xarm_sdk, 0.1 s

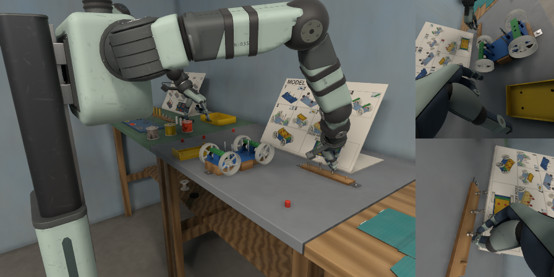R 617 -263 35, 38 -16 -91, 50 87 6, 0, tips 12 30 105, 13 48 106, 5 37 62, -9 33 55. L 420 203 141, 0 2 -100, -54 84 2, 61, tips 12 10 103, 13 -89 104, 6 -37 63, -8 -34 56. Base. Camera -120 -728 374, 51 81 -28, 84 -54 -4
right.set_servo_cartesian([617.1, -262.7, 35.5, 176.5, 24.1, 148.7])
right.set_gripper_position(0)
right.move_thumb(12.3, 30.3, 104.7)
right.move_index(13.3, 48.3, 105.6)
right.move_middle(5.3, 36.7, 61.6)
right.move_ring(-8.5, 33.5, 54.7)
left.set_servo_cartesian([420.4, 202.6, 141.3, 178.8, 0.4, -147.1])
left.set_gripper_position(638)
left.move_thumb(12.3, 10.5, 102.9)
left.move_index(12.6, -88.7, 103.5)
left.move_middle(5.6, -36.6, 62.6)
left.move_ring(-8.4, -33.8, 55.5)
base.move(0.0, 0.0, 0.0)

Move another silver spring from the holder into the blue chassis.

right.set_servo_cartesian([616.8, -263.0, 42.1, 176.6, 24.1, 148.7])
right.move_thumb(12.5, 32.7, 104.7)
right.move_index(14.0, 45.9, 105.5)
right.move_middle(5.3, 36.6, 60.2)
right.move_ring(-8.6, 33.5, 54.1)
left.set_servo_cartesian([420.4, 202.4, 141.3, 178.9, 0.4, -147.1])
left.set_gripper_position(635)
left.move_thumb(12.4, 9.9, 103.0)
left.move_index(12.6, -88.2, 103.7)
left.move_middle(5.5, -36.6, 62.3)
left.move_ring(-8.4, -33.8, 55.6)
base.move(0.0, 0.1, 0.0)
